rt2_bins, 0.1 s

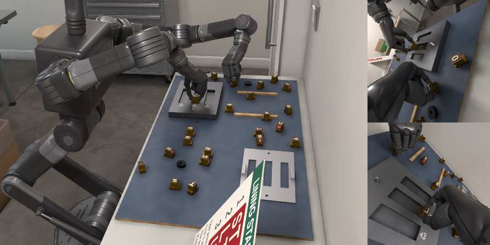R 419 48 934, -4 -10 -99, 100 -1 -4, 8, tips 15 29 124, 16 59 125, 7 45 63, -10 43 56, -22 41 51. L 542 228 915, 21 -16 -96, 61 79 0, 9, tips 15 -30 125, 16 -64 125, 6 -43 74, -10 -40 66, -22 -39 59. Base. Camera 639 -1217 1670, -18 82 -55, 98 18 -5

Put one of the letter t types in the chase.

0 127 127 127 127 126 128 255 128 128 128 128 128 128 128 128 128 128 128 128 128 128 128 128 128 128 128 128 128 232 128 128 129 128 129 128 128 128 128 128 128 128 128 128 128 128 128 128
